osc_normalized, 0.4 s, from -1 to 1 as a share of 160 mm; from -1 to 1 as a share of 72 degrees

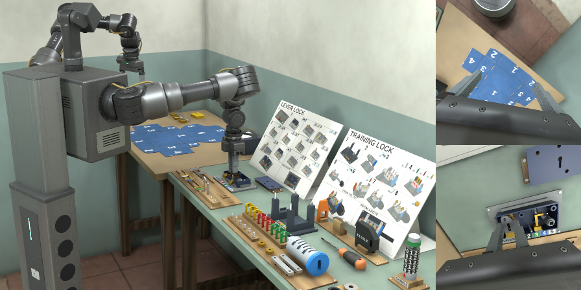R 541 -296 846, 0 0 -100, -44 -90 0, 22. L 561 293 1089, 0 0 -100, 0 100 0, 110. Base. Camera -1047 -1542 1609, 73 61 -31, 64 -77 0

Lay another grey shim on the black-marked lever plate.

[0.001, -0.001, -0.002, 0.000, 0.000, 0.000, 0.33, 0.000, 0.000, 0.000, 0.000, 0.000, 0.000, -1.00, 0.000, 0.000, 0.000]
